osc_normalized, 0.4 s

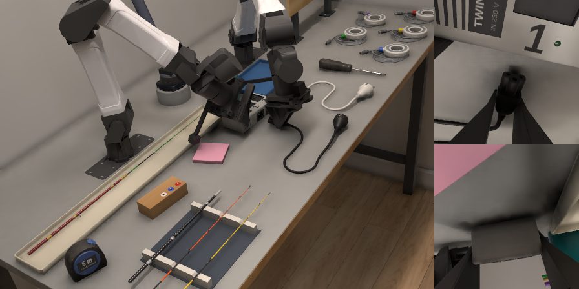R 265 -67 825, 6 72 -69, -100 9 0, 70. L 372 -18 817, 20 -4 -98, 9 100 -2, 23. Camera 983 -1038 1555, -53 65 -55, 82 56 -12

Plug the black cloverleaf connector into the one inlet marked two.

[0.001, 0.000, 0.000, 0.000, 0.000, 0.000, -0.59, -0.043, 0.025, -0.001, 0.023, 0.052, -0.012, 0.65]
